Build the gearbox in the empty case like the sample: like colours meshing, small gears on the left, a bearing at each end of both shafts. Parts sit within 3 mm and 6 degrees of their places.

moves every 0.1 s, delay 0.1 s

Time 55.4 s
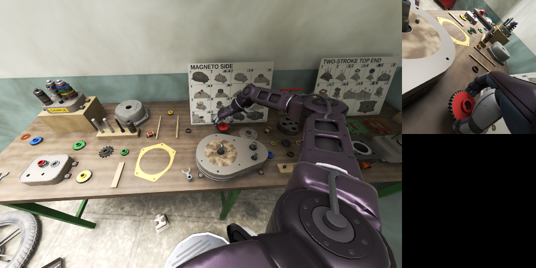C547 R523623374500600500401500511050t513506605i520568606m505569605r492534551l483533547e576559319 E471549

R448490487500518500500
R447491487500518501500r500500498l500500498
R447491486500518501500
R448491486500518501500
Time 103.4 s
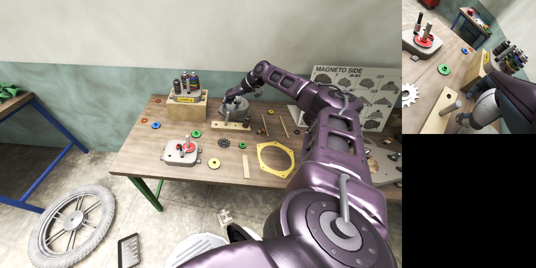C547 R535604384500600500404500527018t513518605i513560605m505537563r492533555l482533550e578555318 E471549

hold
R495508498
R492517497501501501500e499502502
R494522497e499504501
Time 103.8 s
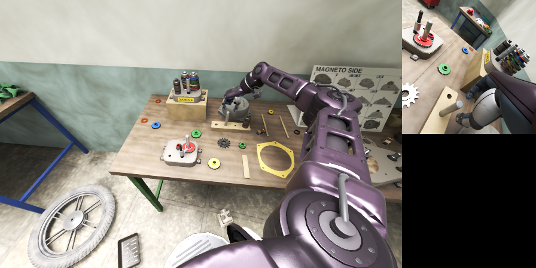C547 R533608384500600500404500527018t513518605i513560605m505537563r492533555l482533550e578555318 E471549

R498519498
R499512499
R499504499
hold
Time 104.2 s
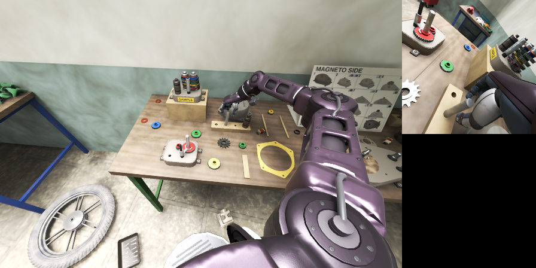C547 R533613384499600501404499528018t513518605i513560605m505537563r492533555l482533550e577557318 E471549

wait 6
Rt500506500i500497501
hold
Rt500506500i500496500
Rt500505500i500493500
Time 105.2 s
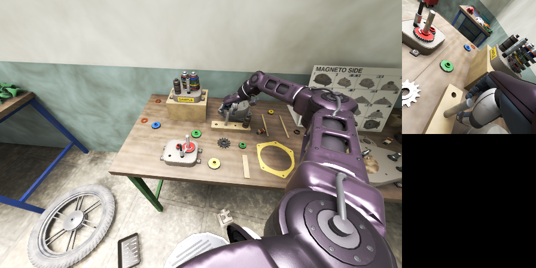C547 R533613384499600501404499528012t513523605i513558606m505537563r492533555l482533550e577557318 E471549

Rt500505500i500493500
Rt500505500i500494500
Rt500505500i501493500
Rt500504499i500495499
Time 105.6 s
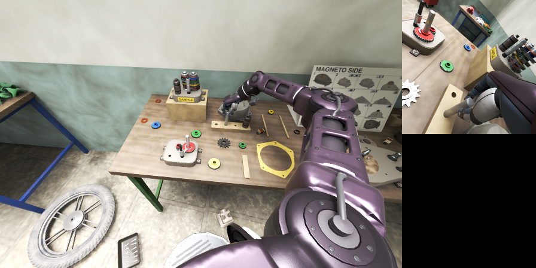C547 R533613384499600501404499528005t513527605i513552606m505537563r492533555l482533550e577557318 E471549

Rt501509497i502489496m500500498r500501498l500500499
Rt502515494i503485493m500500497r500500497l501500498
R499487499t502517494i503485494
R497464499t502517494i502484494m500500497r500500498l501500498
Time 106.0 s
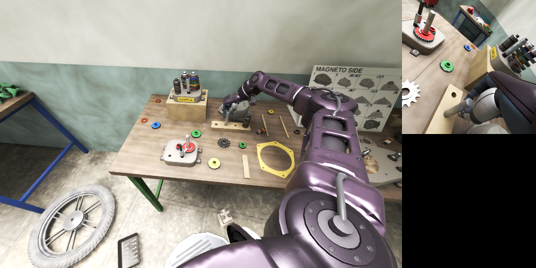C547 R533613384500600500404500528003t513527605i514550605m505537561r492534553l482533549e577556318 E471549

R485454497500502500500m500500497r500500498l500500498
R467462495500506499500r500500498l500500498
R451477493500509499500m500500497r500500498l500500498
R443489491500511500500
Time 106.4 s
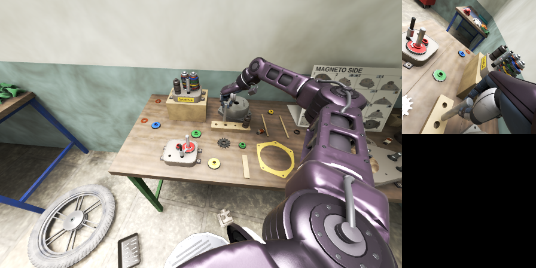C547 R524598383500600500406500533003t513528605i513550606m505537557r492533551l482533546e576551319 E471549

R443496484500511500500m500500497r500500498l500501498e487491507
R447498474500510501500
R452498464500508501500
R456498456500507501500m500501498r500501498l500501499
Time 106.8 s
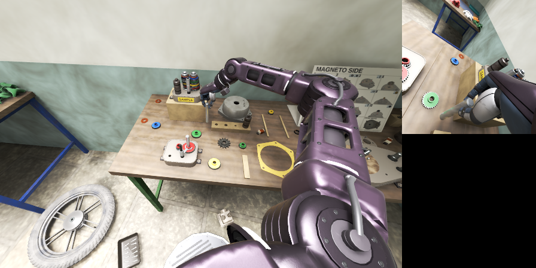C547 R502597375500600501411500546003t513528605i513550606m505537554r492533549l482534544e572548322 E471549

R460498453500507500500
R461498452499507500500
R461498452499507500500e484493508
R461498452500507501500r499501499l500501499e477492510
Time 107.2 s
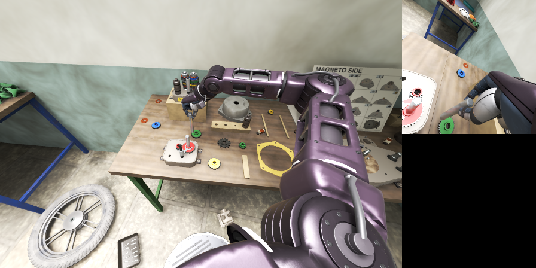C547 R486596357501600500416500554004t513528605i513550606m505538553r492534548l482535543e568546324 E471549

R470498463500505501500
R484499480
R496499494
hold
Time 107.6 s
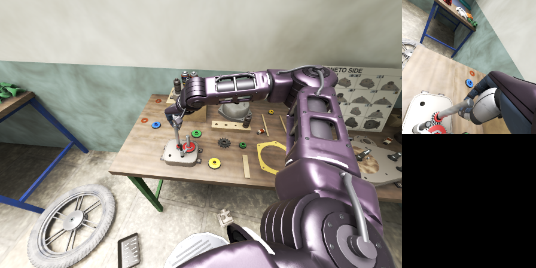C547 R476596345500600501419500559004t513528605i513550606m505538553r491535547l482535543e563545327 E472549

hold
R498505500
R498511500
R499513500
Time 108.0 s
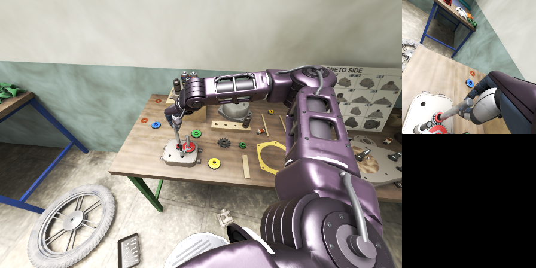C547 R476597345500600500419500559004t513528605i513550606m505538553r491535547l482535543e562546327 E471549

R499510499
R499506498
hold
R500499499
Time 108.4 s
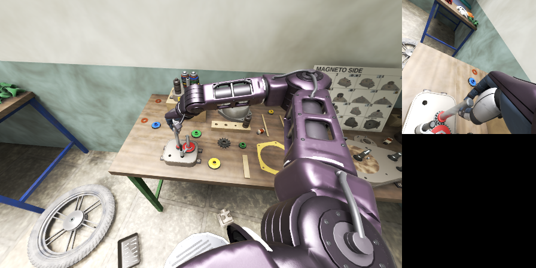C547 R476601345500600500419500559004t513528605i513550606m505538553r491535547l482535543e561547327 E471549

hold
hold
R501505499500500501500
R502512499501500502500
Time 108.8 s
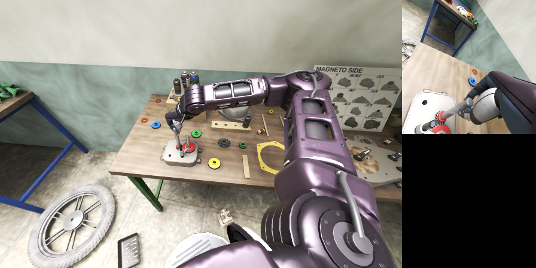C547 R476601346500600500419499559004t513528605i513550606m505538553r491535547l482535543e562548327 E471549

R502518498501500502500
R501519498
R500517499
R499512499
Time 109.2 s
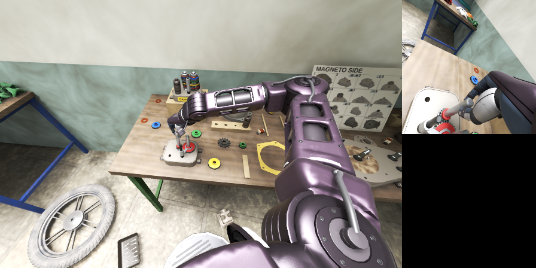C547 R477608346497600501419497559004t513528605i513550606m505538553r491535547l482535543e563552327 E471549

R499506499
hold
hold
R500500498t502512496i502488496r500501500
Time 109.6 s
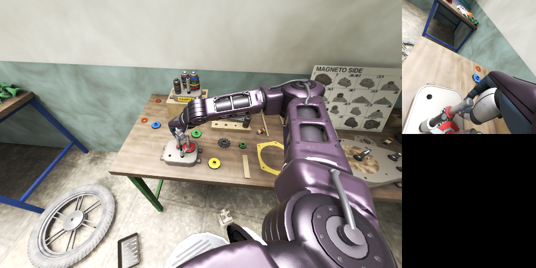C547 R476611346498600501419497559004t513528605i513550606m505538553r491535547l482535543e562553327 E471549

Rt501504499i501496499
Rt500499500i500501500r500499500
Rt500497500i500503500r500499500
R499500499t500495500i499505500
Rt500493499i499507499m500498503r500499503l500499503
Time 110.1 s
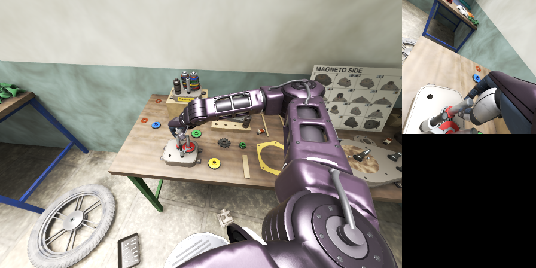C547 R477611346497600501419497559007t513526605i513552606m505538553r491535547l482535543e563553327 E471549

Rt500496500i500505500m500499503
Rt500499500i500502500m500499506r500499506l500499504
R500498499m500500505l501498503
R499492499m500500503l501498503
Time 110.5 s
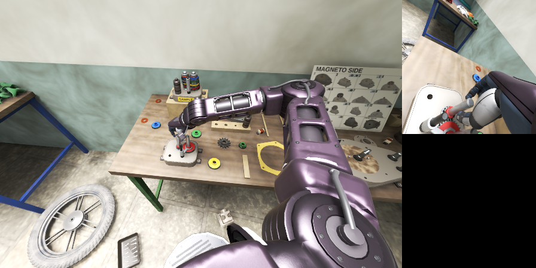C547 R476611346498600501419497559014t513521604i513558606m505536557r492534551l481534546e562553327 E471549

R499483499m500500502r500500502
R499469499499500499500m500500502r500500502
R499460499499500497500l500500501e501475499
R499470499m500500502l500500501e498482500
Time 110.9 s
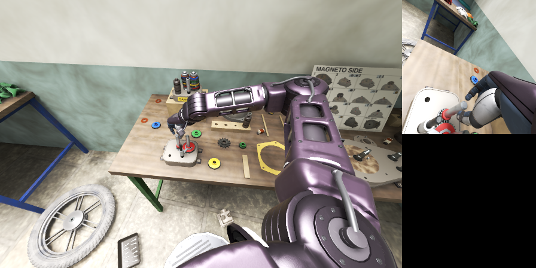C547 R476602346498600500419498559013t513522605i513557606m506536560r492533554l482532549e563547326 E471549

Rl500500501e498492500
hold
hold
R500499499
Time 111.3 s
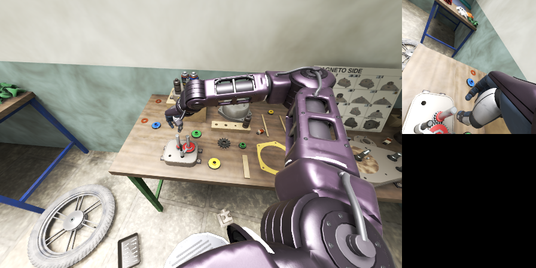C547 R476597346500600500419500559013t513522605i513557606m506536562r492533555l482532550e562545327 E471549

hold
Rt500499500i500501500m500500501
Rt500492501i501509501m499501510
Rt500481501i501519501m498509527
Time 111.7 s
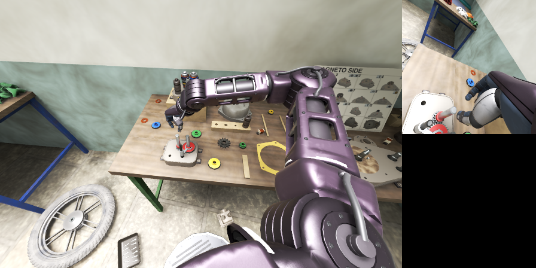C547 R476597346500600500419500559013t513521605i513558606m506536562r492533555l482532550e562545326 E471549

Rt500473499i504525499m497537540
Rt500475498i503521498m498549533
Ri506515497m501541516
Rm503524502
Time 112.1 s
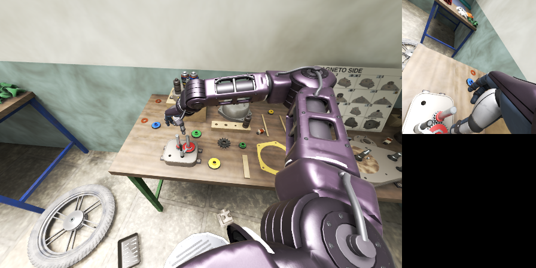C547 R476597346500600500419500559073t513494604i516584605m502573605r492533555l482532550e562545326 E471549

Ri503503499m502510499
Rm501505500
hold
B498497499
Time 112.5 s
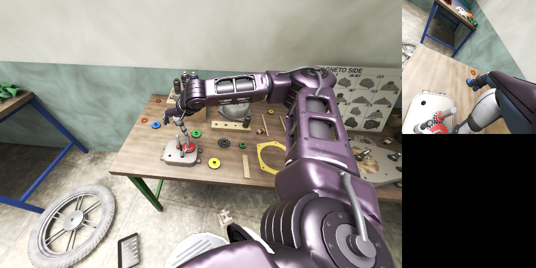C547 R476597346500600500419500559081t513490603i520589604m505589605r492533555l482532550e562545326 E471549

B492489497
B483478495
B475468492
B468460489
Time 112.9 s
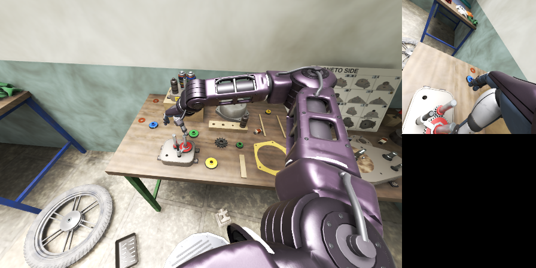C547 R477597345501600500419500559081t513490603i520589604m505589605r492533555l482532550e568545325 E472549

B465456488
B464453488
B465454489
B468459490
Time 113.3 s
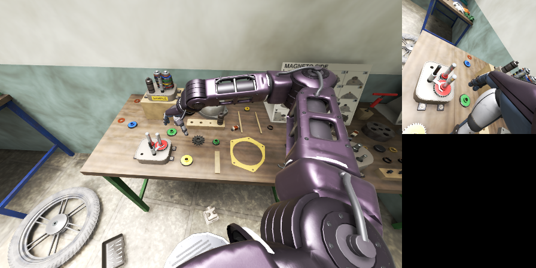C547 R477597346500600500419500559081t513490603i520589604m505589605r492533555l482532550e566545326 E471549

B473467491
B481476493
B491488497
B498494499
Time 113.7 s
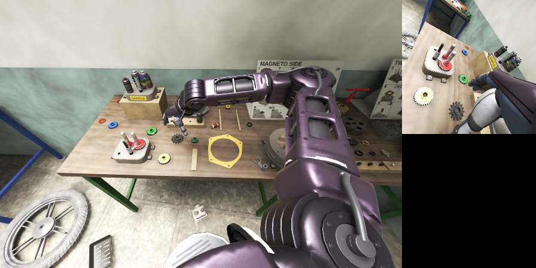C547 R476597346500600500419499558081t513490603i520589604m505589605r492533555l482532550e561545327 E471549

B502491498
B503480496
B504468495
B505459493
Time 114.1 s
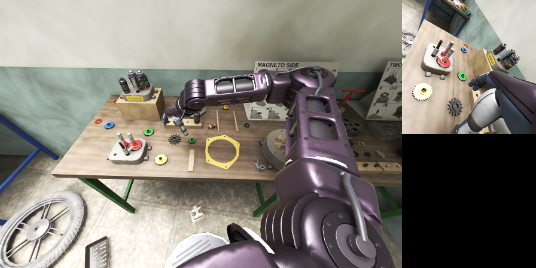C547 R477597346500600500419500559081t513490603i520589604m505589605r492533555l482532550e566545328 E472549

B506452492
B507447491
B507445491
B507444491
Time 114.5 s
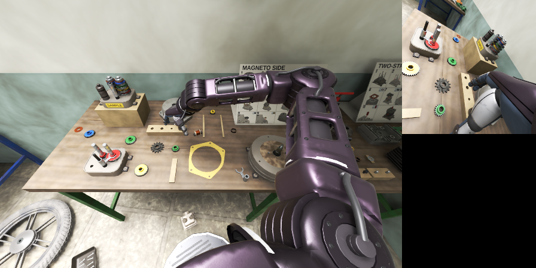C547 R477597346500600500419500559081t513490603i520589604m505589605r492533555l482532550e566545328 E472549

B506446491
B506450491
B505457492
B505464494
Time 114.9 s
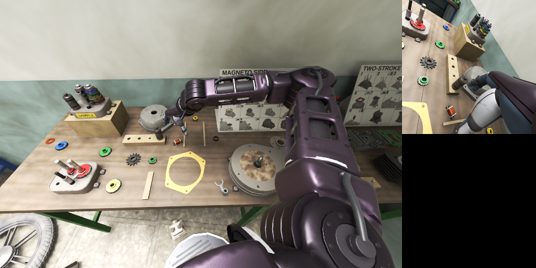C547 R476597345500600500419500559081t513490603i520589604m505589605r492533555l482532550e564545327 E471549

B504474496
B502484497
hold
hold
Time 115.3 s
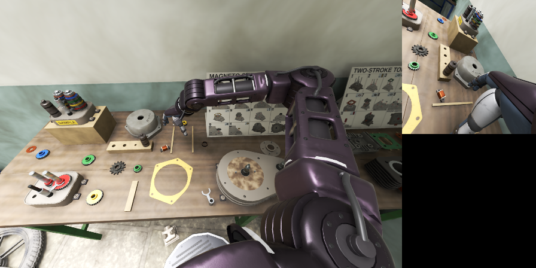C547 R476597345500600500419500558081t513490603i520589604m505589605r492533555l482532550e561545326 E471549

hold
hold
hold
R503511518500504500500t500507501i500489501m500491500
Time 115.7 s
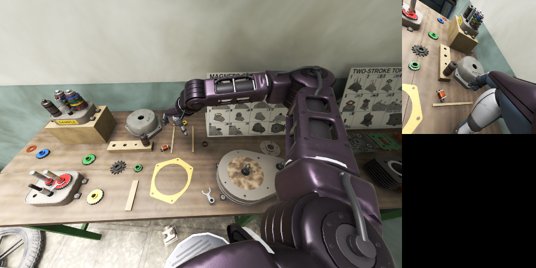C547 R477597346500600500419500559081t513490603i520589604m505589605r492533555l482532550e563545327 E472549

R503522535500508500500t500511501i500484501m500488500
R503528544500511500500t500515501i500486501m500488500
R504528545500511500500t500512500i500488500m500488500
R505528545501511500500t500511500i500495500m500489500
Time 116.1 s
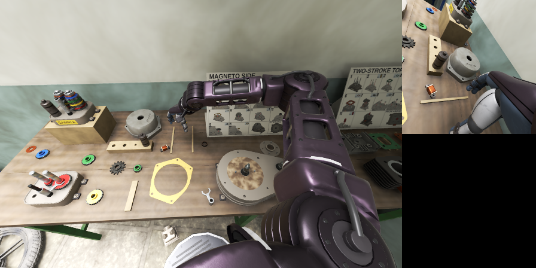C547 R478606359500600499426500567061t513502605i520574605m505577605r492533555l482532550e559550328 E471549

R505528545501511500500t500506500i500496500m500495500
R505527545501511500500t500502500m501500500e481512505
R505528546501511500500t500505500i500496500m500499500e477512505
R505528546501511500500t500499500i501500500m500499500
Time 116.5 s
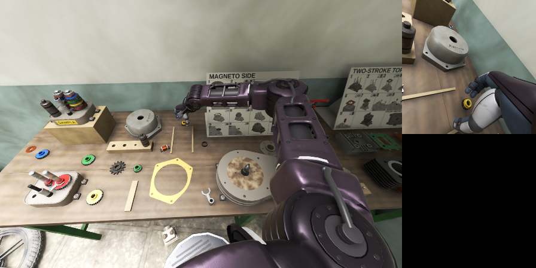C547 R480617378500600499437501578048t513510605i520569605m506571605r492533555l482532550e551556330 E471549

R504526542501511500500t500506500i500497500m500496500
R502516526t500499500i500501500m500498500
R501505509501503500500
Rt500498500i500501500
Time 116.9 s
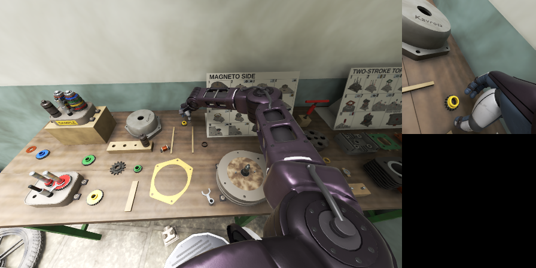C547 R482627392500600499446501584043t513512605i520567605m505568605r492533555l482532550e543561331 E471549

R500498499
hold
R495505499
R488515499500502500500
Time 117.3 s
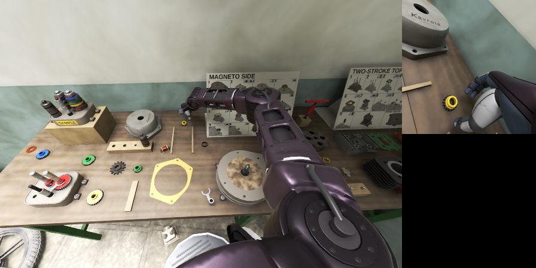C547 R482626392500600500447500585044t513511605i520568605m505568605r492533555l482532550e542561331 E471549

R485522499
R489523499
R496517499
R500508498
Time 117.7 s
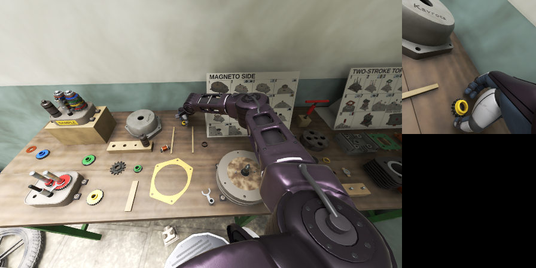C547 R477635392500600499448500586044t513511605i520568605m505568605r492533555l482532550e536567331 E471549

hold
hold
hold
Rt500505500i500495500m500495500
hold
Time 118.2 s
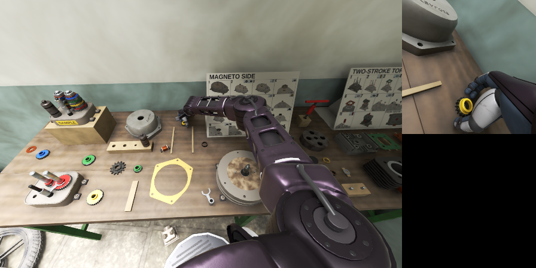C547 R477636392500600500448500585044t513511605i520568605m505568605r492533555l482532550e536567331 E471549

Rt500505500i500495500m500495500
Rt500505500i500495500m500495500
Rt500505500i500495500m500495500
Ri500495500m500495500
